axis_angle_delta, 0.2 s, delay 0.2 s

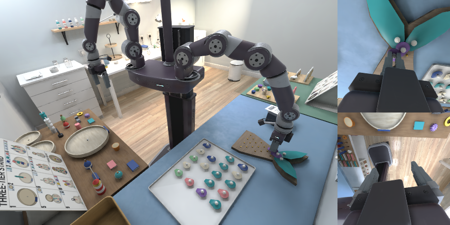R 258 -291 1099, 0 0 -100, 0 -100 0, 94. L 33 661 840, 0 1 -100, 98 -22 0, 12. Base. Camera 753 564 1489, -65 -49 -58, -55 83 -8

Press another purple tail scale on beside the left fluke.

right position: 0.0 0.1 0.0; rotation: -0.94 0.31 0.15 0.1
left position: 0.1 -0.2 -1.2; rotation: -0.99 0.13 0.07 0.5; gripper: 0.0
base: 0.0 0.0 0.0
